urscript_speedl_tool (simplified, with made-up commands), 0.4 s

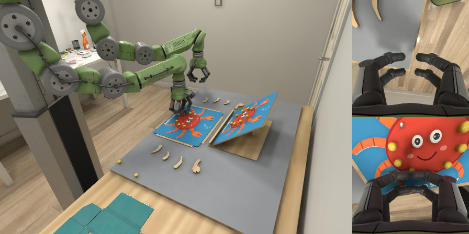R -5 555 925, 2 100 -1, -68 1 -73, 0, tips 18 -6 126, 18 8 126, -18 6 130, -18 -6 130. L 102 505 1197, 1 100 0, -93 1 37, 19, tips 18 17 131, 18 -17 131, -18 -17 130, -18 17 130. Base. Camera 580, -3 53 85, 100 6 0

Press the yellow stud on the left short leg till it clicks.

right: speedl(in_tool([0.002, 0.000, -0.061, 0.01, -0.01, 0.02]), a=5)
right: rq_move(218)
right: set_thumb([0.000, -0.040, 0.010])
right: set_index([0.000, 0.045, 0.013])
right: set_middle([0.000, 0.051, 0.013])
right: set_ring([0.000, -0.051, 0.013])
left: speedl(in_tool([-0.001, -0.003, 0.002, 0.00, 0.00, 0.00]), a=5)
left: rq_move(217)
left: set_thumb([0.000, 0.000, 0.000])
left: set_index([0.000, 0.000, 0.000])
left: set_middle([0.000, 0.000, 0.000])
left: set_ring([0.000, 0.000, 0.000])
set_base([0.000, 0.000, 0.000])
